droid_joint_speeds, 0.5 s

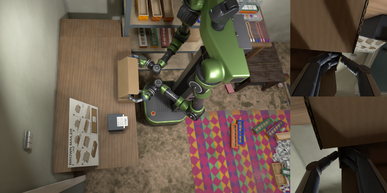R joints -49 -24 106 -90 -93 13, 439 -145 932, 100 -7 5, 6 100 6, 0, tips 0 -7 144, 12 8 146, -12 7 146. L joints -48 -25 105 -89 -92 13, 438 153 925, 100 7 4, -7 100 -5, 0, tips 0 7 144, 12 -7 145, -12 -7 146. Torso joints 628. Base. Camera 562 626 2367, -15 -31 -94, -99 9 13

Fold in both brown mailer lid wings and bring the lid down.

[0.02, 0.01, -0.01, 0.00, 0.02, 0.00, 1.00, 0.000, 0.000, 0.000, 0.000, 0.000, 0.000, 0.000, 0.000, 0.000, 0.01, 0.01, 0.00, 0.00, 0.01, -0.01, 1.00, 0.000, 0.000, 0.000, 0.000, 0.000, 0.000, 0.000, 0.000, 0.000, 0.000, -0.002, 0.000, 0.000]
